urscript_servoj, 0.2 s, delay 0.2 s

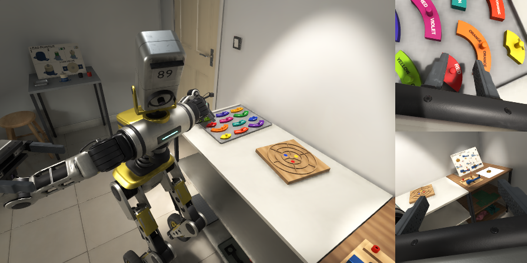R joints 128 130 -60 113 -25 85 -27, 162 -399 451, 73 68 -7, 68 -73 3, 110. L joints -49 -8 111 113 -97 88 -43, -99 551 70, 47 42 -78, 66 -75 0, 40. Torso joints 319. Base. Camera 639 -448 786, -55 63 -55, 74 67 3
servoj([2.2306, 2.2734, -1.0459, 1.9790, -0.4360, 1.4833, -0.4706]) # right
rq_move(0) # right
servoj([-0.8469, -0.1405, 1.9342, 1.9781, -1.7003, 1.5303, -0.7552]) # left
rq_move(163) # left
set_torso([0.319])
set_base([0.000, 0.000, 0.0000])

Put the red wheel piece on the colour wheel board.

servoj([2.2312, 2.2743, -1.0468, 1.9793, -0.4360, 1.4836, -0.4712]) # right
servoj([-0.7702, -0.1459, 1.9271, 1.9002, -1.7656, 1.5215, -0.8643]) # left
